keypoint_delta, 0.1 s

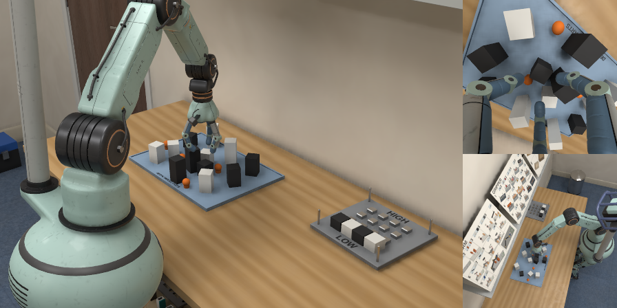R -102 785 1663, 0 100 -1, -69 0 72, 53, tips 0 -35 146, 31 18 147, -30 17 146. Base. Camera 897, -1 44 90, 100 3 0

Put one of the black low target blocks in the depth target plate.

R500505500503501497497501503t500500500i500500500m500500500
